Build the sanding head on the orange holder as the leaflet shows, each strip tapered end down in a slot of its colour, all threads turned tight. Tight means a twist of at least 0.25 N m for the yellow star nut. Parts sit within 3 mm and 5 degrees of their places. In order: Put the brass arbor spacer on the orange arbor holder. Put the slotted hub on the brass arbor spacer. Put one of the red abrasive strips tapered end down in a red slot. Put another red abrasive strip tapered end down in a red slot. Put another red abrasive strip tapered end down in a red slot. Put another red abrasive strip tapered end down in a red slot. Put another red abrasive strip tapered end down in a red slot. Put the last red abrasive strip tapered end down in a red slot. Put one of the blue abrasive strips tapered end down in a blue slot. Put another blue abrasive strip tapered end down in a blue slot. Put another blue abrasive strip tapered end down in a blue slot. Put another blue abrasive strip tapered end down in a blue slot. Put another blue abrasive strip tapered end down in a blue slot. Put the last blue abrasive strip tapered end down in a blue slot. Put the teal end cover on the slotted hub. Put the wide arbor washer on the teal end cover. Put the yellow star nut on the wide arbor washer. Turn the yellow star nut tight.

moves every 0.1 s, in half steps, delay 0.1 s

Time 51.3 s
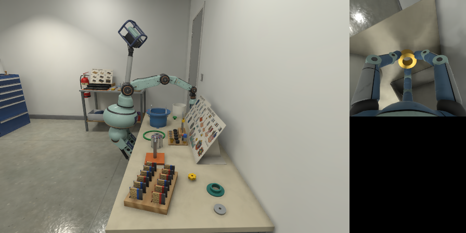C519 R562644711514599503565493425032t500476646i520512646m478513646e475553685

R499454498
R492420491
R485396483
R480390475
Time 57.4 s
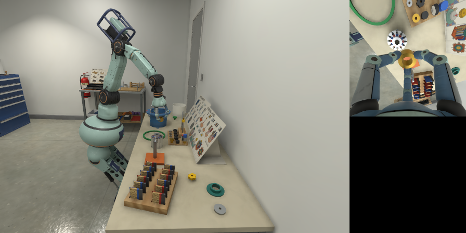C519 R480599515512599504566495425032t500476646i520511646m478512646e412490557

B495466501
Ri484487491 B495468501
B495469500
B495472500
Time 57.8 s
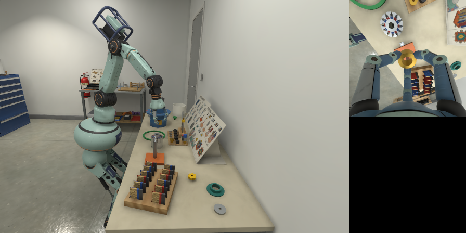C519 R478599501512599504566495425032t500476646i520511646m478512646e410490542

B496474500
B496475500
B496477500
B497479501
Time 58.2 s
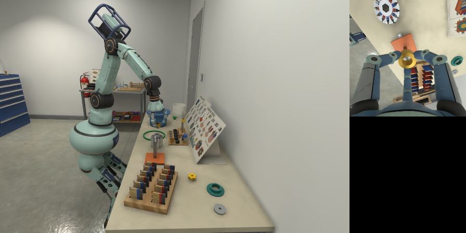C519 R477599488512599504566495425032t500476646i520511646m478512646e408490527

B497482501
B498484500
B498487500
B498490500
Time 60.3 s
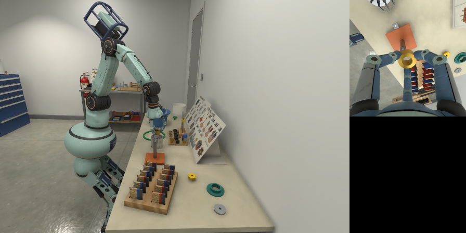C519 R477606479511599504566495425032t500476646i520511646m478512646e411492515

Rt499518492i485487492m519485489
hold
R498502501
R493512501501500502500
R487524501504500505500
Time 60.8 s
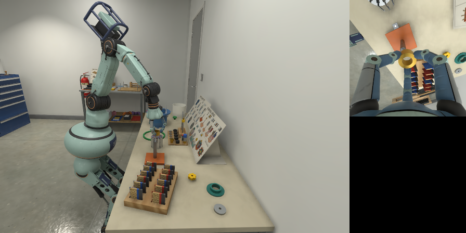C519 R477607479511599504566495425032t500476646i521511646m478512646e412493515

R490540501
R496548501
R500538500
R500530500
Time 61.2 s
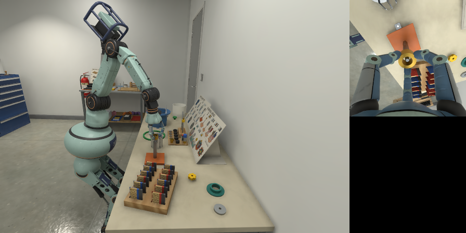C519 R475616479509599506566498425032t500476646i521511646m478512646e416495512

R500530500
R500538500
R500550500
R500560500t500514494i488491494m514488492
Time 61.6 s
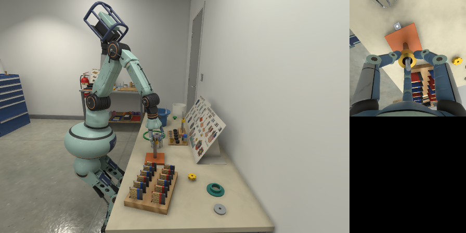C519 R475623479510599506566498425032t500476646i521511646m478512646e420497510

R500552500t500505498i496497498m505496498
R500536500t500499500i501500500m499501500
R500518500t500497500i503502500m497502500
R498506501t500495500i504502500m496502500
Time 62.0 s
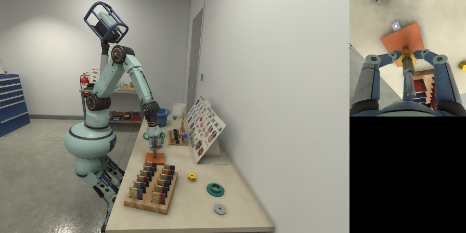C519 R475634479509599506566498425035t500474647i522511646m478512646e426502507

Rt500491500i508505500m492504500
Rt500493500m494504500
Rm496503500
Ri502502500
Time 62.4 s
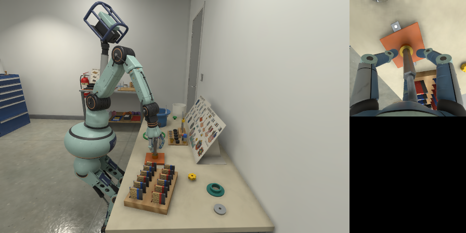C519 R475635479510599506566498425052t500466647i529516646m471516646e426502507

R500498500
R500488500
R500478503t500494500i505503500m494503500
R495474507t500482500i516509500m484509500
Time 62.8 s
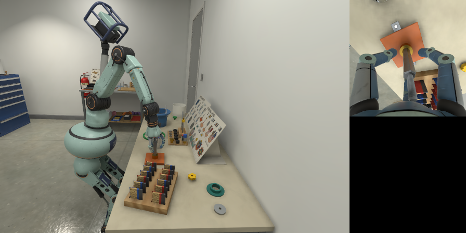C519 R475633479510599506566498425053t500465646i530517646m470517646e426502507

R492474512t500478500i520511500m480511500
R489474521
R488474529500502503500t500491500
R485480540498502504500i503502500m497502500
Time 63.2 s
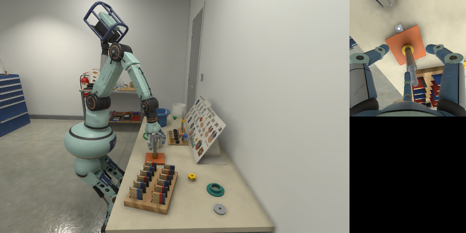C519 R473628482510599506566498425093t500445647i547527647m453527647e421498510

R484488551498502504500
R485494559498502504500
R486498563498502504500
R494500566498502504500
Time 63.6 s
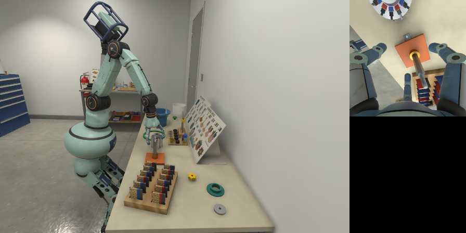C519 R470624493507600504565498424100t500442647i550529646m450529647e416495517

R504498568500502506500
R510498569498502507500
R513498563
R515500556500500503500
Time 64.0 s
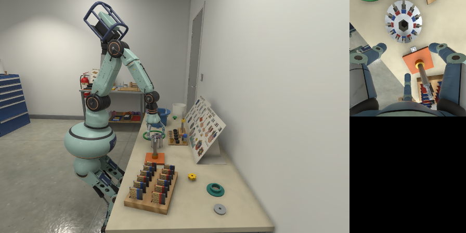C519 R470624508503600501564499423100t500442647i550529646m450529647e415493522

R517500546500500503500
R516502536500502503500
R515502529500502503500
R513504524
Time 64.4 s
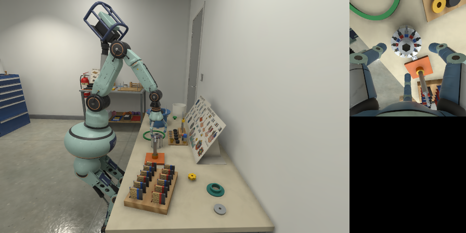C519 R473624518501600500563500423100t500442647i550529646m450529647e417494526

R509504516
R505502509
hold
hold
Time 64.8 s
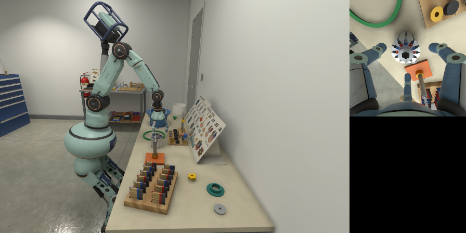C519 R475625522500600500563500422100t500442647i550529646m450529647e419495527

hold
R496506498498486501500
R492512499498470501500
R492522499500468500500
R494530500500474500500
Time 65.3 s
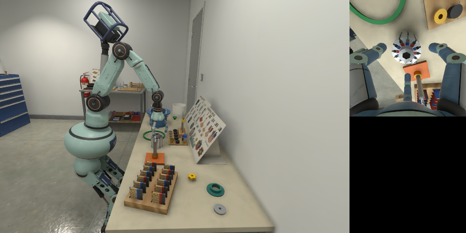C519 R474626522500600500571500430100t500442647i550529646m450529647e420496527

R497544500500484500500
R500554500t500507500i495498500m504498500
R500546500
R500530500i495498500m504498500
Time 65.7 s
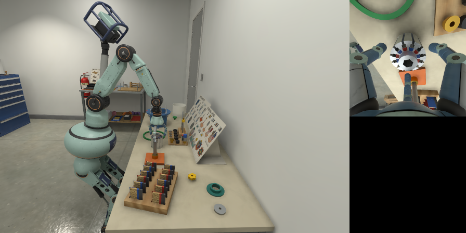C519 R474635522499600500580500440099t500443647i550528646m450528647e426500526

R499514498t500501500i496497500m504498500
Ri496497500m504498500
R500500500t500500499i496497500m504498500
Rt500504500i496497500m504498500
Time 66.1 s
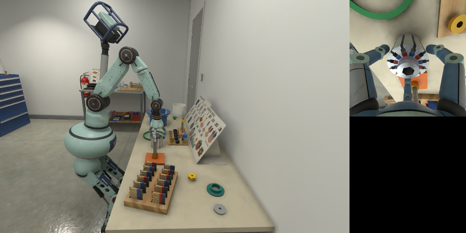C519 R473639522500600500580500440087t500448647i544525646m455526647e429502526

Ri500500501m504497500
Rt500505500i501500500m504497500
Rt500501500i499500500m501500500
Rt500510499i484491498m513492498
Rt500521496i471483492m526485493
Rt500530492i462478486m536479486
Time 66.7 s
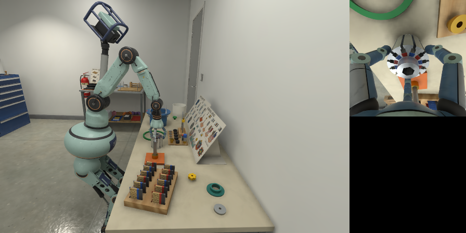C519 R474639522500600500580500440080t500452647i542524647m459523647e429502526

Ri464479486
hold
Rt500528493m535481487
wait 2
R500482497
R500462494
R501436480
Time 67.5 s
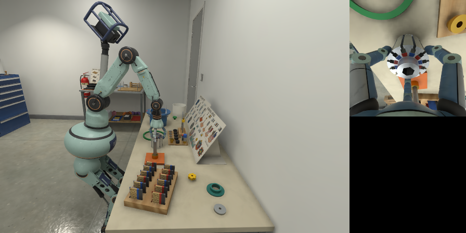C519 R474638522500600500580500440077t500454646i541524647m460523646e428501526

R500416463500502500500
R500402449
R501398441500504500500
R503398436
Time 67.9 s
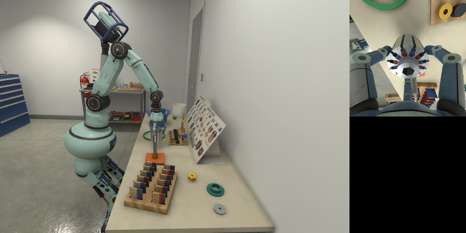C519 R474622514500600500579500439077t500454646i541524647m460523646e417494525

R501402438500502500500
R502408429498504501500
R501418419498504501500
R501446416500504500500
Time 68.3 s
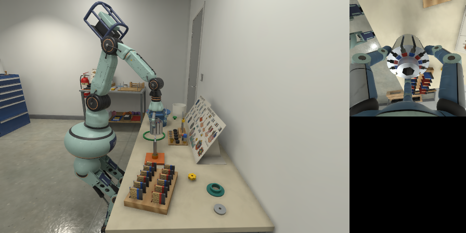C519 R474601500500600500577500437077t500454646i541524647m460523646e406489524

R502474421500504500500
R503490434498504501500
R503500455
R502508475
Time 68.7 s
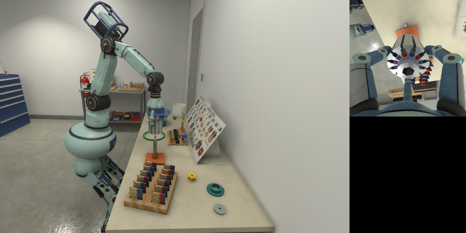C519 R475594483500600501575501434077t500454646i541524647m460523646e407490520

R499514490
R499510498
Ri464478486m535482487
hold
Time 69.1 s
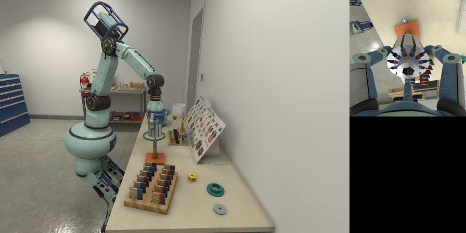C519 R475597479499600500575501434077t500454646i541524647m460523646e409491518

R500496500
R500498500
R500510497
R500524497
R500534497500500497500
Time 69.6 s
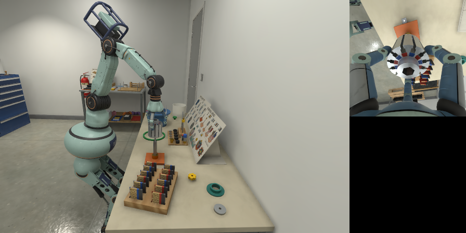C519 R475598479499600500575501434077t500454646i541524647m461523646e410491517

R502538499
R500530500500500500500
R500520500
R500514500
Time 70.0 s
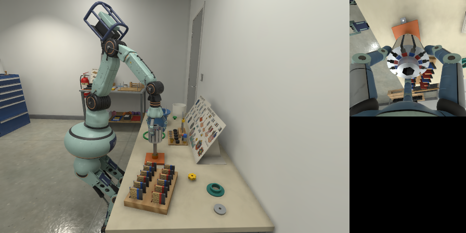C519 R475606479500600500575500434077t500454646i541524647m461523646e413493516

R498510501
R500504500
R500500500
hold
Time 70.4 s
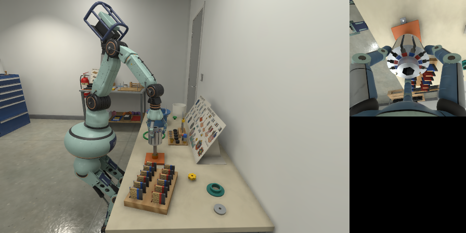C519 R475609479500600501575500434077t500454646i541524647m461523646e415494515

hold
R500516500
R500538500
R500554500
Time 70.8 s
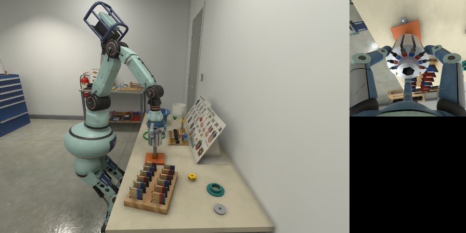C519 R475612479500600500575500434077t500454646i542524647m461523646e416494514

R502560499
R502562499
R502560499t500521496i472484492m527486492
R499542498t500507499i490494499m510495499
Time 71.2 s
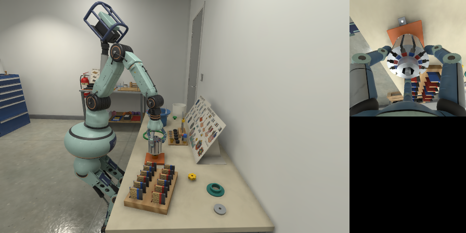C519 R475626479500600501575501434077t500453646i542523647m461523646e423499511

R499522498t500499500i501501500m499501500
R500508500t500497500i502502500m497502500
R500502500t500496500i504503500m496503500
Rt500490500i509506500m489506500
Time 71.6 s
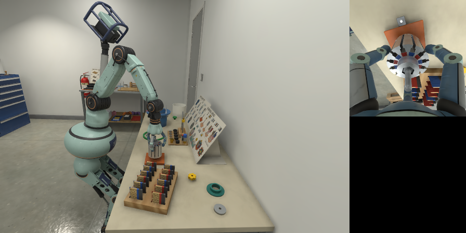C519 R475631479500600500575500434083t500450647i544525647m459524647e426502509

Ri508505500m491505500
Rt500494500i504503500
R500498500t500499500m498501500
R500482500
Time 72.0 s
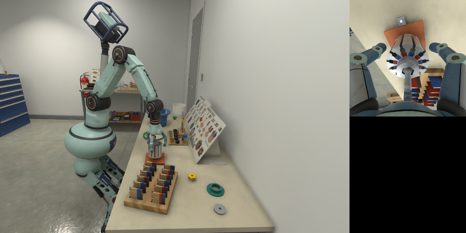C519 R475631479500600500575500434101t500441647i551529647m450529647e426502509

R499460498t500508500i496497500m505497500
R498432491500506497500t500513500i490494500m510494500
R498410483500514494500m510494500
R496416469499526490500i490494500m510494500
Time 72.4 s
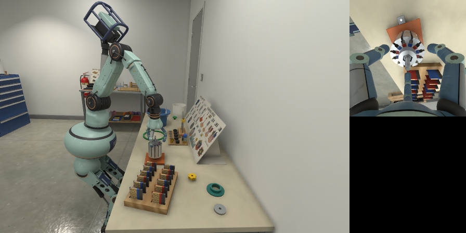C519 R475617477503600500572498430083t500452647i544525647m457525647e418496512

R494436460499534487500t500510500i490494500m510494500
R495458461501532489500t500511500i489494500m510494500
R497478466499526490500t500512500i489494500m511494500
R497490460499532487500t500512500i489494500m511494500
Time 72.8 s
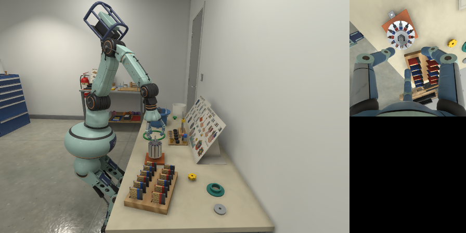C519 R474607469511599499555493417061t500462647i534519647m467519647e412493513

R495496451502538485500t500512500i489494500m511494500
R493500453505536485500t500503499i496497499m504498499
R496504459504532486500t500511496i485491494m515491494
R497516463504530486500t500503499i495497498m504497498
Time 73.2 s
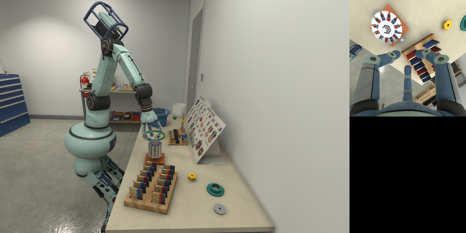C519 R473606459521598497531491405039t500473646i524514647m477514646e410493511

R497532463504530486500t500513496i485492494m514491494
R497556452507538483500t500499502i503502503m497502503
R497578445510542478500t500503499i495497499m505497499
R494584447510538481500t500494503i506503504m494504504
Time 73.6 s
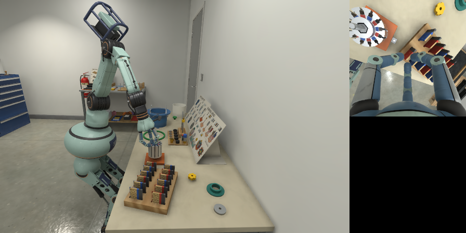C519 R473615450531595495503494400019t500481644i515509644m485508644e413495505

R493576458507530486500t500497502i504502502m495503502
R496554474504520489500i505503502
R498536486502512493500
R499516493
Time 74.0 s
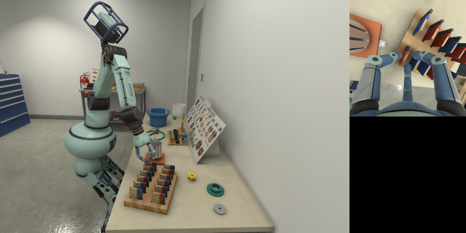C519 R472630442539592493483500401029t500477647i519511646m481511646e419503493

R500506497
hold
hold
R500486500
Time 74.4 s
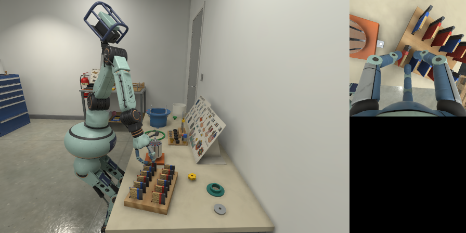C519 R472631441539592492482500402030t500477647i520511646m480512646e420504491

R498476501
R490478504
R484486506502502499500
R487500503
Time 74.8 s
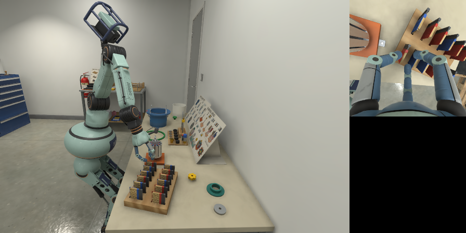C519 R471627442540591492482500402030t500477647i520511646m480512646e418502493

R491512502500500500500
R496520501
R497522500
R500514500
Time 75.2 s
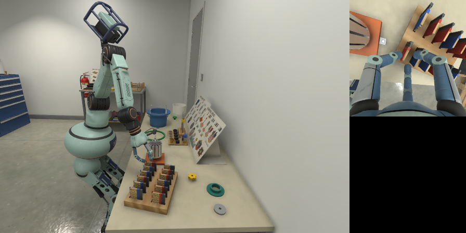C519 R469630442540591492481500402030t500477647i520511646m480512646e417502493

R500504500
hold
hold
R502512499
R503524500t500506500i495497500m504497500
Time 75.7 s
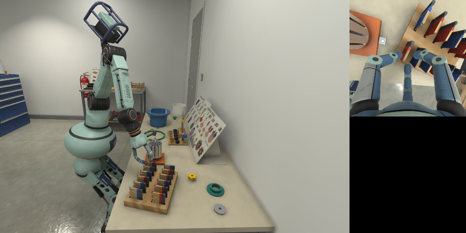C519 R469631442540591492481500402030t500477647i520511646m480512646e418503492

R503528500t500512500i490495500m510494500
R500522500t500509500i493496500m508496500
R500514500t500508497i490495496m510495496
R500506500500498500500t500501500i497498500m504498500
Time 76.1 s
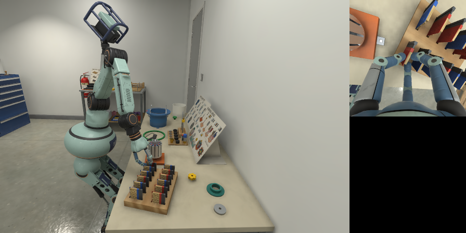C519 R469637442540591493481500402012t500487647i512507646m488507646e421506489

Rt500507497i492495496m507495496
Rt500514493i487491492m513491492
Rt500520489i481487486m518488486
Rt500517491i487489490m513490491
